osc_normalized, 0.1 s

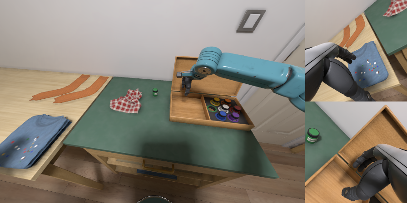R 599 -236 129, -1 -1 -100, 98 -20 -1, 54, tips 15 13 124, 21 81 126, 4 81 125. L 312 474 200, 0 0 -100, -100 0 0, 96, tips 15 12 123, 21 -106 124, 4 -106 125. Base. Head -7 45. Camera 191 -10 467, 70 -9 -70, -12 -99 0

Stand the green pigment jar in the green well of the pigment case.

[0.058, 0.138, -0.003, -0.001, -0.005, 0.015, -0.11, 0.000, 0.000, 0.000, 0.000, 0.000, 0.000, 0.000, 0.000, 0.000, 0.000, 0.000, 0.000, 0.000, 0.000, 0.000, -1.00, 0.000, 0.000, 0.000, 0.000, 0.000, 0.000, 0.000, 0.000, 0.000, 0.000, 0.000, 0.000, 0.000, 0.000]
